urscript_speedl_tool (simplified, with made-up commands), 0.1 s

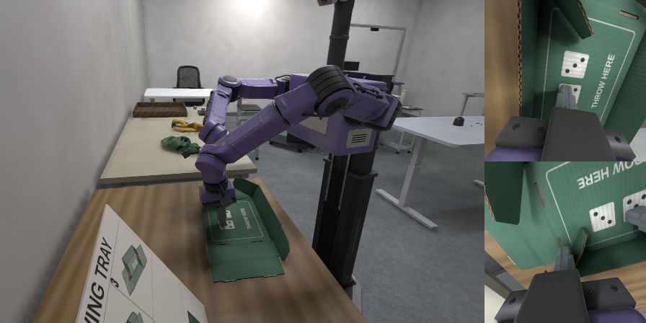R -89 456 862, -3 100 0, 3 0 -100, 0. L -41 479 729, 14 98 14, 97 -16 18, 0. Base. Camera 495, 1 36 93, 100 -4 0

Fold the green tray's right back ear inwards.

right: speedl(in_tool([0.168, 0.009, 0.023, 0.01, 0.02, -0.35]), a=5)
right: rq_move(255)
left: speedl(in_tool([0.000, 0.000, 0.000, 0.00, 0.00, 0.00]), a=5)
left: rq_move(255)
set_base([0.000, 0.000, 0.00])
